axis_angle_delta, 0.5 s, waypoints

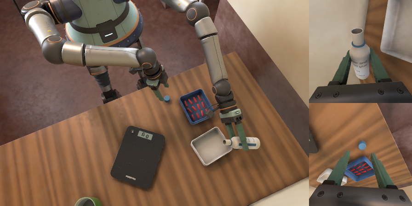R 484 118 89, 16 18 -97, -73 68 0, 54. L 805 286 85, 94 -10 -34, -35 -23 -91, 41. Camera 860 -26 937, -38 10 -92, 39 92 -6

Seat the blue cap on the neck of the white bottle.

right position: 0.9 1.4 -1.0; rotation: 0.32 -0.39 0.86 2.7
left position: 0.0 0.0 0.0; rotation: 0.42 0.47 -0.78 0.4; gripper: 3.5
